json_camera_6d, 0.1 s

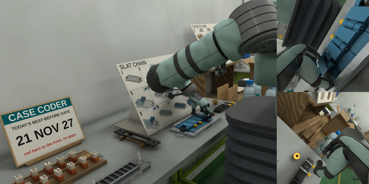R 392 -73 1182, 5 97 25, 66 -22 71, 11, tips 15 23 91, 14 56 92, 6 37 62. L 271 110 1037, 22 88 41, -75 -13 65, 24, tips 13 -14 91, 13 -64 92, 5 -38 53. Base. Camera 395, -5 -97 -25
{"right": {"position": [0.392, -0.073, 1.182], "rotation": [-0.746, -0.133, 0.653, 0.665, -0.217, 0.715], "gripper": 0.011, "thumb": [0.015, 0.023, 0.091], "index": [0.014, 0.056, 0.092], "middle": [0.006, 0.037, 0.062]}, "left": {"position": [0.271, 0.110, 1.037], "rotation": [-0.631, 0.450, -0.632, -0.745, -0.126, 0.655], "gripper": 0.024, "thumb": [0.013, -0.014, 0.091], "index": [0.013, -0.064, 0.092], "middle": [0.005, -0.038, 0.053]}, "base": [0.000, 0.000, 0.000]}

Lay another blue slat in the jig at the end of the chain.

{"right": {"position": [0.391, -0.073, 1.183], "rotation": [-0.746, -0.132, 0.653, 0.665, -0.217, 0.715], "gripper": 0.011, "thumb": [0.015, 0.023, 0.091], "index": [0.014, 0.055, 0.092], "middle": [0.006, 0.037, 0.062]}, "left": {"position": [0.267, 0.111, 1.033], "rotation": [-0.631, 0.450, -0.632, -0.745, -0.126, 0.655], "gripper": 0.009, "thumb": [0.014, -0.024, 0.089], "index": [0.015, -0.055, 0.088], "middle": [0.005, -0.038, 0.053]}, "base": [0.000, 0.000, 0.000]}
